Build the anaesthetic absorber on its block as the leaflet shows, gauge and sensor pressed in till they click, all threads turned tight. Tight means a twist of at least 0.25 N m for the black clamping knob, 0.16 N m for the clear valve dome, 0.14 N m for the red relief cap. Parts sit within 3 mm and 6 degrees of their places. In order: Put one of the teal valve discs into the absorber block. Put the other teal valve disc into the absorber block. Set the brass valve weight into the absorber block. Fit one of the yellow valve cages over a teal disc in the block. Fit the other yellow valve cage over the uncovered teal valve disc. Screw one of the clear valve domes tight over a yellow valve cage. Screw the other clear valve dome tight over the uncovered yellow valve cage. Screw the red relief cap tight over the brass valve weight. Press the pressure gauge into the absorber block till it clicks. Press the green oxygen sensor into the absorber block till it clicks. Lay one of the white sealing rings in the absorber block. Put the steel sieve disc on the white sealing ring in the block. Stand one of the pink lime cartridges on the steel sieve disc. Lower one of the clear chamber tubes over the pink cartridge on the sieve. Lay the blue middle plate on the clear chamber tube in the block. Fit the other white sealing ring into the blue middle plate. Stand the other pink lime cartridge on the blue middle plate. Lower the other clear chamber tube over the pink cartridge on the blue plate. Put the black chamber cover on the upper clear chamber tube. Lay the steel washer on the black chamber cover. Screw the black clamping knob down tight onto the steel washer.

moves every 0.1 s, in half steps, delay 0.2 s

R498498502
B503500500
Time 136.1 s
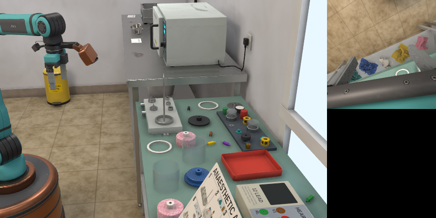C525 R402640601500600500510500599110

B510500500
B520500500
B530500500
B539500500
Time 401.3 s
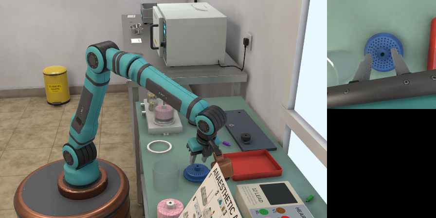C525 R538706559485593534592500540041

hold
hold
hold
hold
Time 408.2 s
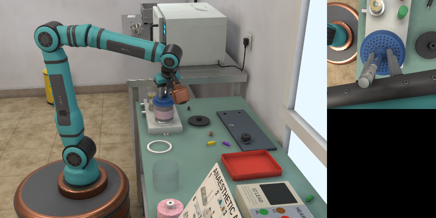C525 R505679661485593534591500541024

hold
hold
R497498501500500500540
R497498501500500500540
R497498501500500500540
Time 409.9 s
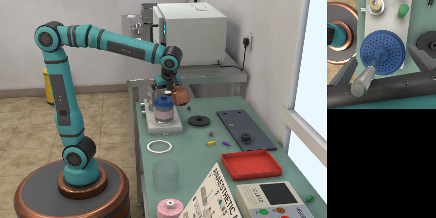C525 R505680661485593534591500541110

R516448485
R532444472
R547438460
R554438452
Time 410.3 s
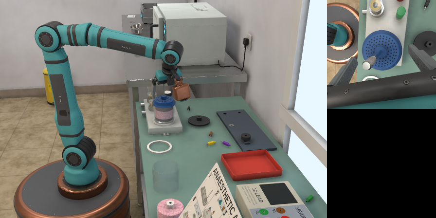C525 R506674660485593534591500541110

R559442445
R549460439500498500500
R533486435498496499500
R509522426493486497500
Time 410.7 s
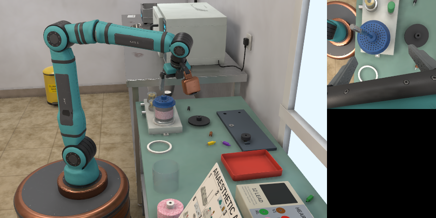C525 R517663651485593534591500541110

R487556418486472492500
R472586406479456487500
R463606400474446481500
R460616396472438477500
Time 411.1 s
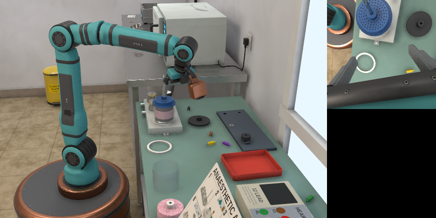C525 R519668637484595528586500551110

R459620402474436474500
R462618410477440475500
R468612423481450476500
R474602442487464482500
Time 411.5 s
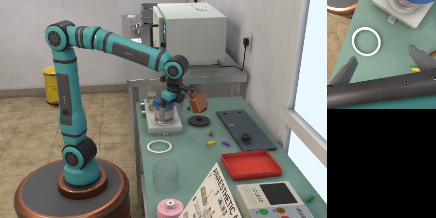C525 R512689619491599509562499579110

R481590462491480489500
R489574479
R494556492
R496536497499498498500
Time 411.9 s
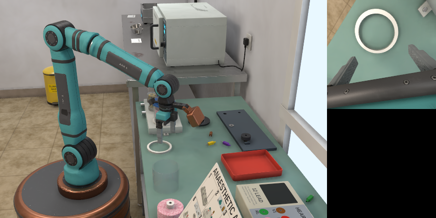C525 R508707609499600500544500590110

hold
hold
hold
hold
